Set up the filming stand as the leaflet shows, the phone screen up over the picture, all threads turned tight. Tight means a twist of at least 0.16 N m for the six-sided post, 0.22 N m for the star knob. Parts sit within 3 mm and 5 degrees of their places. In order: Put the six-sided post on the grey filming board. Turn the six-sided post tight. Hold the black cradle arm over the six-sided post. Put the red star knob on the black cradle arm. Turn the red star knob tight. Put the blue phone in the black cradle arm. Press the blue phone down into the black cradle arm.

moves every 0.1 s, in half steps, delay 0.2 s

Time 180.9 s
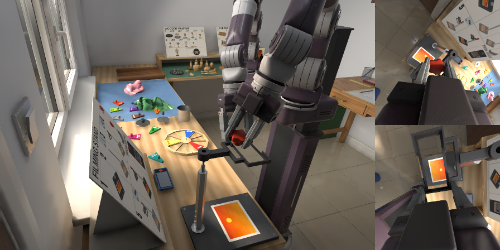C529 R541593404510594468405500470068e551498475 L533577372468595498425476562038e581479418

R503504505
R503506505498500499500
R503506505
R501504504
R503504505
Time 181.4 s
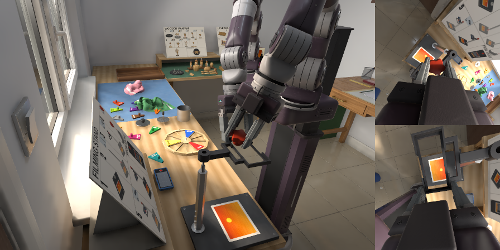C529 R541595404511594468405500469068e551498475 L533577372468595498425476562038e581479418

R503506505
R501510504
R501510502
R501510502
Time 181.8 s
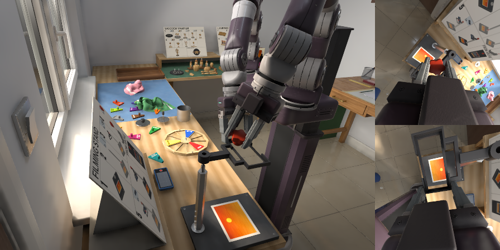C529 R541596405511594468405500469068e551498475 L533577372468595498425476562038e581479418

R501508502
R501508502
R501508502
R501506502
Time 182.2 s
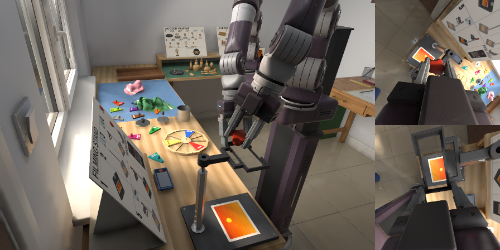C529 R541599404511594468405500469068e550500474 L533577372468595498425476562038e581479418

R501504502
R501504502
R501508502
R501508502
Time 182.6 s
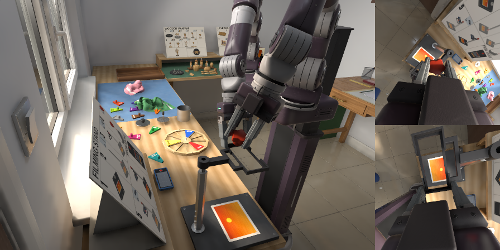C529 R541601404511594468405500469068e550500473 L533577372468595498425476562038e581479418

R501508502
R501508502
R501510502
R501508502498500501500
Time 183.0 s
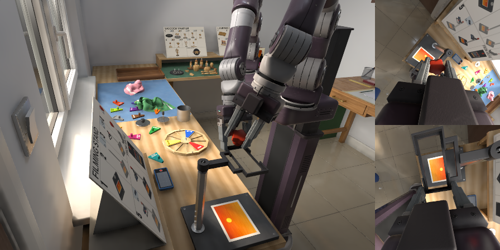C529 R541603404511594468405500469068e550502472 L533577372468595498425476562038e581479418

R501508502
R501506502
hold
R501500502
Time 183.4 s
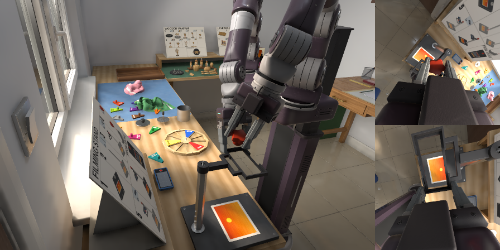C529 R541605404510594467405500469068e550503471 L533577372468595498425476562038e581479418

hold
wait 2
L494500507496506499500
L482506511492514498500
L465514521487528496500
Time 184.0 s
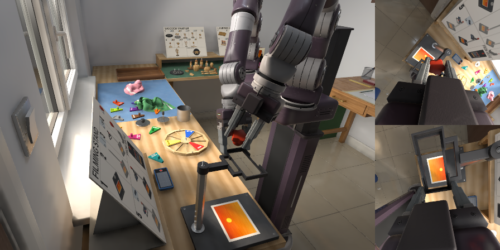C529 R541606404510594467405499470068e550503471 L533577372468595498426477563038e581479419

L448522528482542497500
L438532534478552498500
L436538533475554501500
L446540528477550501500
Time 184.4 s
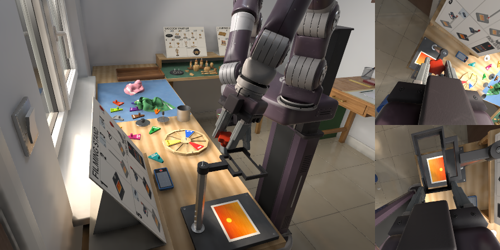C529 R541606404510594467405499469068e550503471 L525581376470595496442485580038e577480418

L460538524480542503500
L477530514486526504500
L489520507493514502500
L497510503
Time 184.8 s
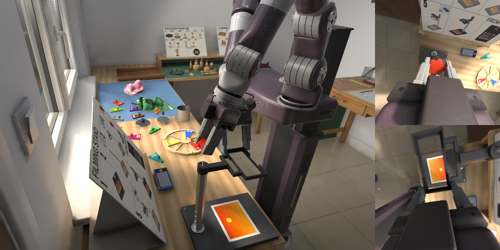C529 R541606404510594467405499469068e550503471 L514591381467594492473499596038e568485417

hold
L501500502
hold
hold
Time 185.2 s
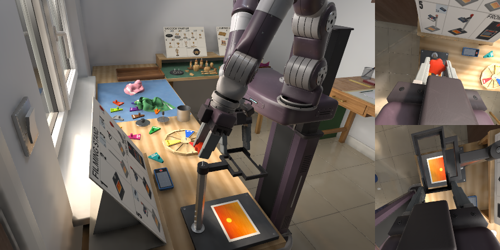C529 R541606404510594467405500469068e550503471 L513593381467594492475500597038e567486416

hold
L503500503
L503504503
L503506503
L503508503
L505508504
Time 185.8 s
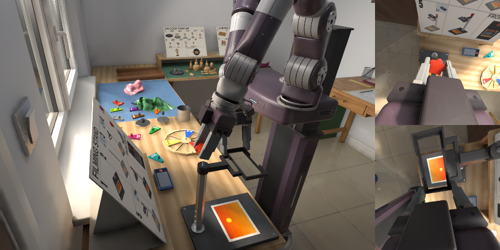C529 R541606404510594467405499469068e550503471 L514593381467594492475500597038e567486416

L505508504
L503508503
L503508503
L503506503
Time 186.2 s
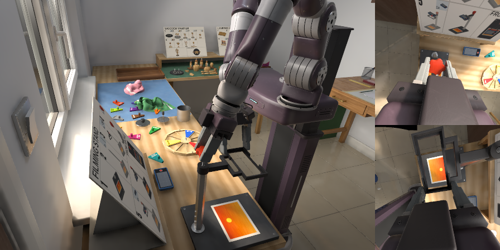C529 R541606404510594467405500469068e550503471 L514596381467594492475500597038e566487415

L503504503
L501504502
L501504502
L501504502
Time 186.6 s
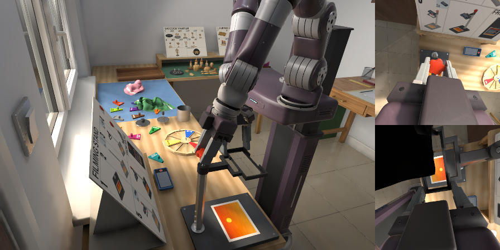C529 R541606404510594467405499469068e550503471 L515597381467594492475500597038e566488415

L501504502
L501506502
L501506502
L501504502
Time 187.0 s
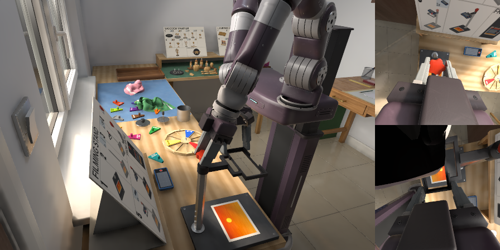C529 R541606404510594467405500469068e550503471 L515599381467594492475500597038e565489414

L501504502
L501502502
L501498502
hold
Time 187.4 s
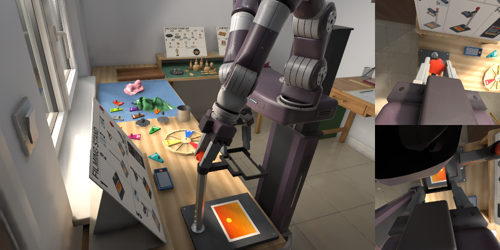C529 R542606405510594467405500469068e550503471 L515600381467594492475499597038e565490414

hold
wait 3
L501498502500500500518
L501498502498500499500
hold
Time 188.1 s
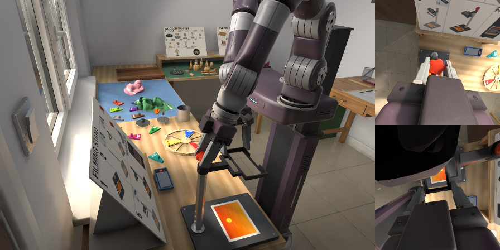C529 R541606404510594467405499469068e550503471 L515600381467594492475499597038e565490414

hold
hold
L501498502507480496500
L503496503517454491500
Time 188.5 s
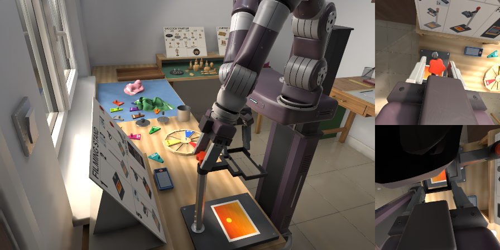C529 R541606404510594467405499469068e550503471 L515600381467594491475500597056e565489414

L503496503527428487500
L505496504529408486500
L505498504528394483500
L505496504524390482500
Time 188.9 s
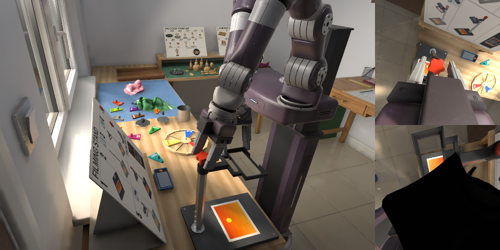C529 R541606404510594467405499469068e550503471 L515600381477597494441491580056e561488413

L506496502518390480500
L505496504514388479500
L503496503510388486500
L501498502506388495500
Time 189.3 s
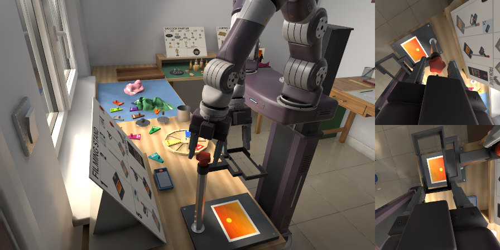C529 R541606404510594467405499469068e550503471 L516599381495600497401495513056e556491412

L501498502502390501500
L501498502502390501500
L501498502502390501500
L501498504501390502500
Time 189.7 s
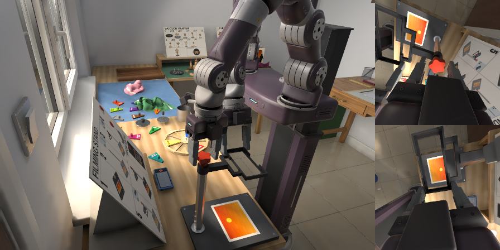C529 R541606404510594467405500469068e550503471 L516599381500600499416500445056e555492411

L501498504499394502500
L503498503502400501500
L501498502502420501500
L501498502500444500500
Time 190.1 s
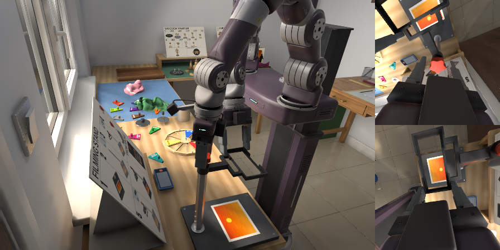C529 R541606404510594467405500469068e550503471 L516599381500600499480499402056e555492411

L501496502500468500500
hold
L501498502499498502500
hold
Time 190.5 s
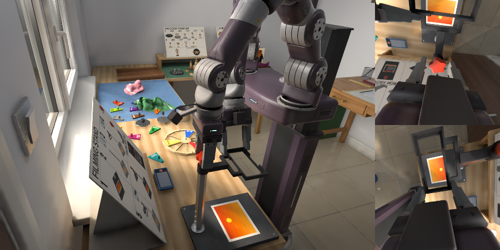C529 R541606404510594467405499469068e550503471 L516599381500600500524500403056e555492411

L501498502498500499500
hold
L501498502500500500500
hold
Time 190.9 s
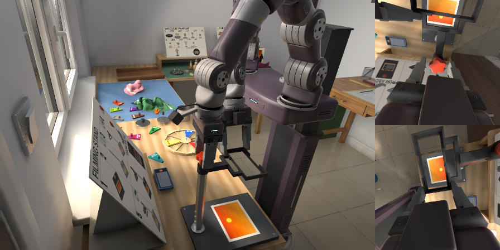C529 R541606404510594467405499469068e550503471 L516599381500600499525499403056e555492411

hold
L501500504
L501502504500498500474
L503502505
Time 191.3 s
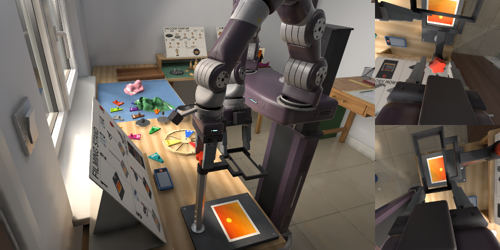C529 R541606404510594467405499469068e550503471 L516599381500600500525500403056e555492411

hold
hold
L501500502501506498500
L503500503501530498500
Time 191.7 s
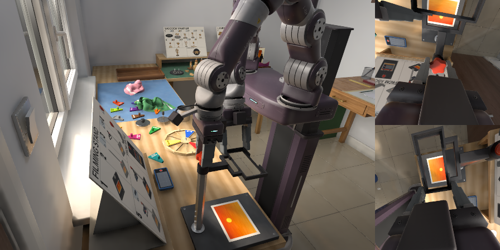C529 R541606404510594467405499470068e550503471 L516600381500600500526500403038e555492411

L503500503500560500500
L503500503500592500500
L503500503498612499500
L503500503498620499500
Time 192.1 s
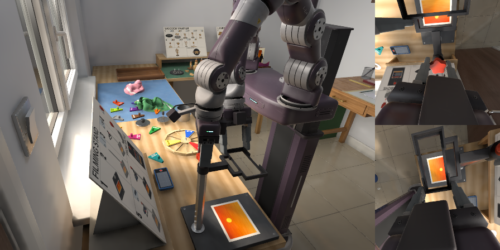C529 R541606404510594467405500469068e550503471 L516600381500600500497500400038e555492411

L504500501498620499500
L504500501498620499500
L504500501498622501500
L502500501496622501500
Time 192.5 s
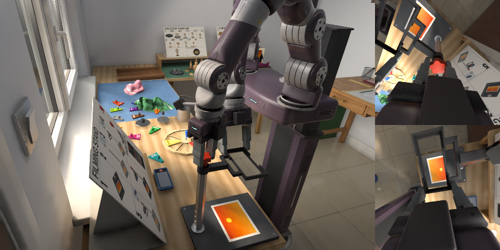C529 R541606404510594467405500469068e550503471 L517600381500600501416501446038e555492411

L502500501496622501500
L502500501498622501500
L502500501498622499500
L501500502498622501500
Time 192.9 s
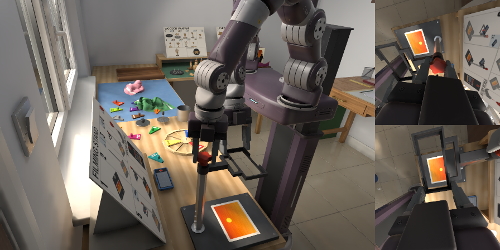C529 R541606404510594467405500469068e550503471 L517600381500600500402500520038e555492411

L501500502498622501500
L501500502498622499500
L501500502498620499500
L501500502498622499500
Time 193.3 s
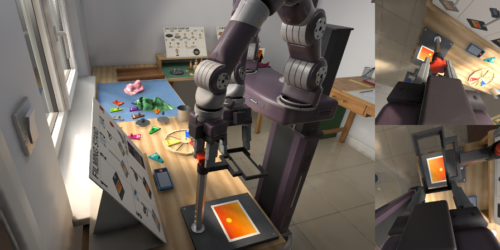C529 R541606404510594467405500469068e550503471 L516600381500600500462500592038e555492411

L501500502498622501500
L501500502498622501500
L501500502496622501500
L501500504496622501500
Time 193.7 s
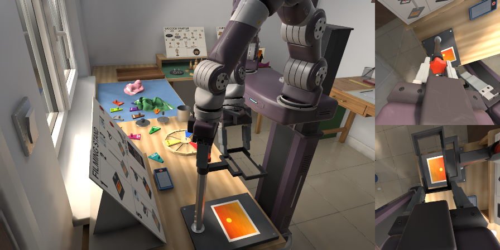C529 R541606404510594467405500469068e550503471 L516600381500600501537499593038e555493411

L501500504498622501500
L501500504498622501500
L501500504498622501500
L501500504498616501500
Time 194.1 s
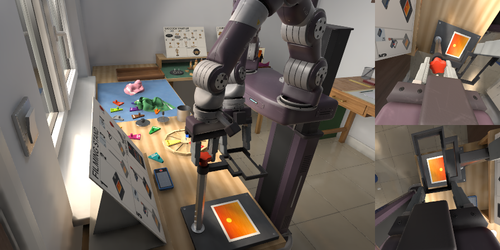C529 R541606404510594467405500470068e550503471 L516600381501600501595499531038e555493411

L501500504498606501500
L501500502498582501500
L501500502498556501500
L501500502499528502500
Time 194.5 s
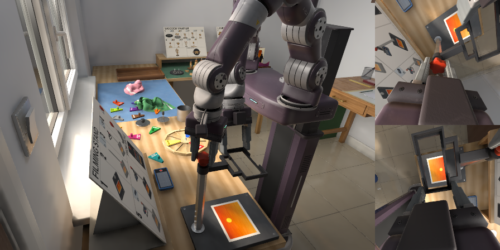C529 R541606404510594467405499470068e550503471 L516600381501600500589499454038e555493411

L501500502499510502500
hold
hold
L501500502499500502516
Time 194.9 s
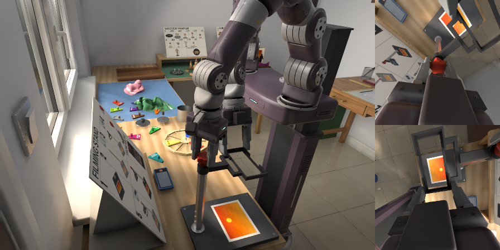C529 R541606404510594467405500469068e550503471 L516600381501600500579500439038e555493411

hold
hold
hold
L501496502500484500500
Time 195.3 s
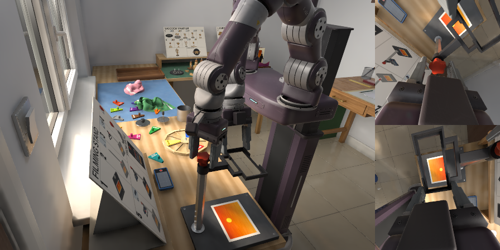C529 R541606404510594467405499469068e550503471 L516600381500600500579500439054e555493411

L501498502500454500500
L499498502500422500500
L501498502500398500500
L502496501500384500500
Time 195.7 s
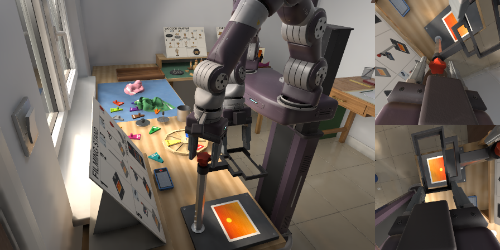C529 R541606404510594467405500469068e550503471 L516600381500600500591500458054e555493411

L502498501500380500500
Re500504500 L502498501502380501500e495496494
L501498502502380501500
L503498503502380501500
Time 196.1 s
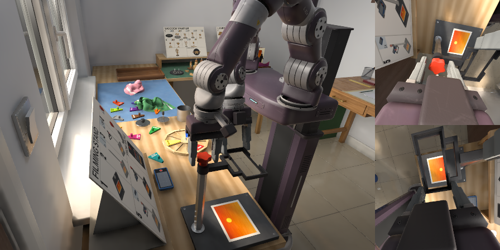C529 R541606404510594467405499469068e550503471 L516600381500600500587500548054e555493411

L503498503500378500500
L503498503500378500500
L501498502502378501500
L501498502502378501500
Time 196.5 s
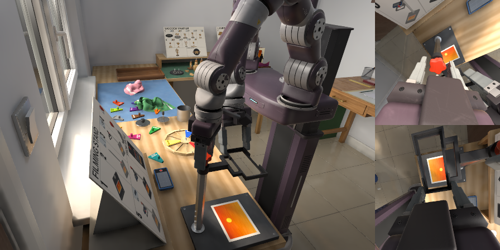C529 R541606404510594467405499469068e550503471 L516600381500600500529500596054e555492411

L501498502502380501500
L501498504502378501500
L501496504502378501500
L501496502500380500500
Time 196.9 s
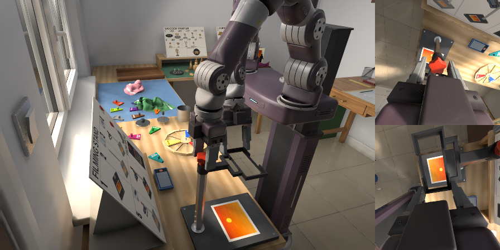C529 R541606404510594467405500469068e550503471 L516600381500600500436500577054e555492411

L499498502500380500500
L499498502502378501500
L501498502502378501500
L501498502502378501500
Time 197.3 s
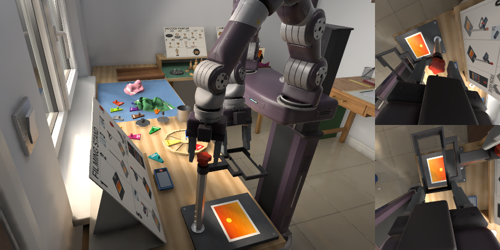C529 R541606404510594467405499469068e550503471 L516600381500600500400500500054e555492411

L501498502502380501500
L502498501500380500500
L502498501500378500500
L501498502500382500500
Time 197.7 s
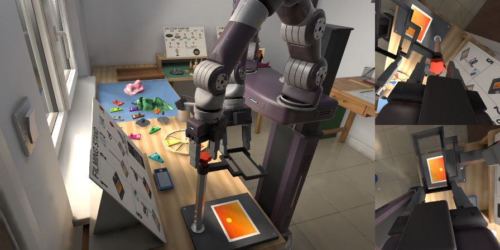C529 R541606404510594467405499469068e550503471 L516600381500600500428501430054e555493411

L503496503500390500500
L503496503499408502500
L502498501499432502500
L501498502500460500476
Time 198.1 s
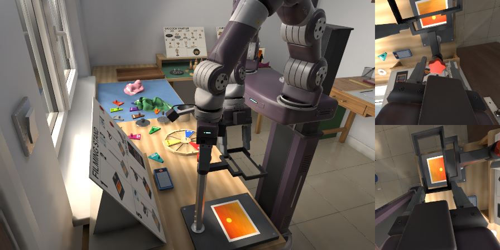C529 R541606404510594467405500469068e550503471 L516600381501600500503500400054e555493411

L501498502500482500500
hold
hold
L501498502500518500500
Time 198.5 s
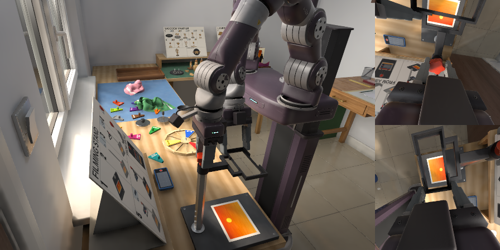C529 R541606404510594467405500469068e550503471 L516600381500600500529500404038e555493411

L501498502500546500500
L499498502500578500500
L499498502498602499500
L499498504498614499500
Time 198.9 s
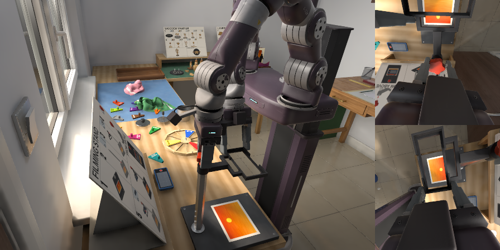C529 R541606404510594467405500469068e550503471 L516600381500600500507500400038e555493411

L499498504498620499500
L501498504498622501500
L501498504498624501500
L501498504498622501500
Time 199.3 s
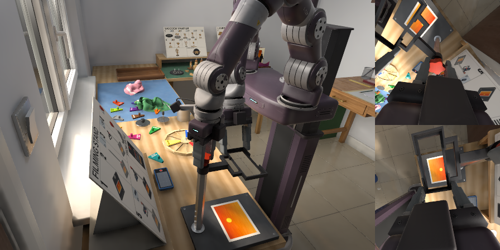C529 R542606404510594467405499470068e550503471 L516600381500600500431501428038e555493411

L501498504498620501500
L503498505498620501500
L502498507498622501500
L502498507498622499500
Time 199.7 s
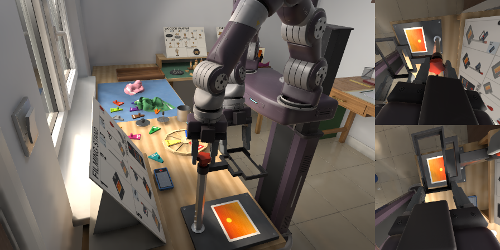C529 R541606404510594467405500469068e550503472 L516600381500600500402500518038e555493411

L505498506498622499500
L505498506498622499500
L505498506498622499500
L505498504498622499500
